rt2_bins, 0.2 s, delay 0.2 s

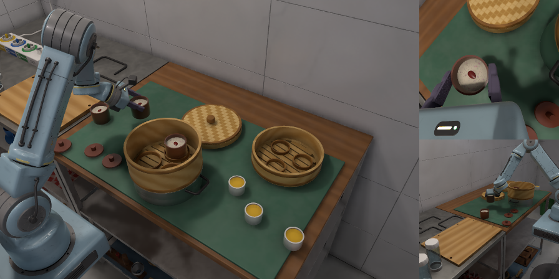R 557 97 121, 59 -47 -66, -63 -78 0, 65. Camera -89 -676 865, 59 44 -68, 58 -81 -3

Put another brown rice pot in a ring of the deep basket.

0 113 108 156 128 129 103 60
